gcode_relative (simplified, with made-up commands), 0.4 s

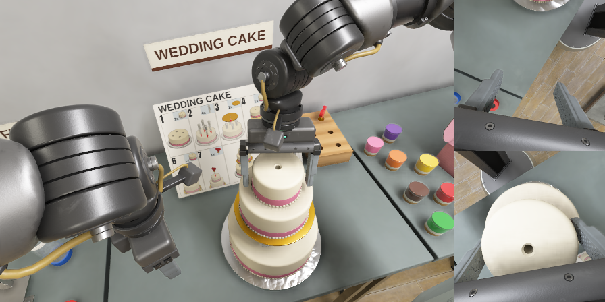R 405 -65 285, -25 17 -95, 55 84 0, 110. L 397 176 284, 0 0 -100, -100 4 0, 71. Base. Camera 189 139 704, 60 -29 -75, -51 -86 -8

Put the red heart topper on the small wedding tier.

T1 G91 G1 X0.1 Y0.1 Z8.9
